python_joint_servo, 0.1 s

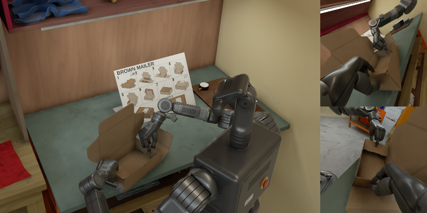R joints 50 32 -49 84 89 -75 -34, 462 -89 894, -22 12 -97, 28 96 6, 0, tips 15 38 124, 17 50 125, 6 45 63, -10 43 55, -22 42 50. L joints 21 41 -22 105 87 -54 -44, 452 137 917, 20 -41 -89, -40 79 -46, 20, tips 15 -23 124, 14 -74 126, 6 -43 74, -10 -40 66, -21 -39 60. Torso joints 328. Base. Camera -401 859 2097, 52 -61 -59, -75 -67 3
right.servo_j([0.877, 0.554, -0.858, 1.466, 1.550, -1.313, -0.600])
right.gripper.move(0.000)
right.move_thumb(0.015, 0.038, 0.124)
right.move_index(0.017, 0.050, 0.125)
right.move_middle(0.006, 0.045, 0.063)
right.move_ring(-0.010, 0.043, 0.055)
right.move_little(-0.022, 0.042, 0.050)
left.servo_j([0.361, 0.708, -0.386, 1.837, 1.516, -0.945, -0.765])
left.gripper.move(0.020)
left.move_thumb(0.015, -0.023, 0.124)
left.move_index(0.014, -0.074, 0.126)
left.move_middle(0.006, -0.043, 0.074)
left.move_ring(-0.010, -0.040, 0.066)
left.move_little(-0.021, -0.039, 0.060)
torso.move(0.328)
base.move(0.000, 0.000, 0.000)

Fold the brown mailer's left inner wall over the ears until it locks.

right.servo_j([0.870, 0.552, -0.862, 1.451, 1.549, -1.313, -0.603])
right.move_thumb(0.023, 0.062, 0.114)
right.move_index(0.021, 0.030, 0.116)
right.move_ring(-0.010, 0.043, 0.056)
right.move_little(-0.021, 0.041, 0.051)
left.servo_j([0.395, 0.712, -0.465, 2.011, 1.019, -1.019, -0.164])
left.gripper.move(0.023)
left.move_thumb(0.015, -0.020, 0.124)
left.move_index(0.015, -0.073, 0.125)
left.move_middle(0.006, -0.044, 0.074)
left.move_little(-0.021, -0.039, 0.059)
torso.move(0.326)
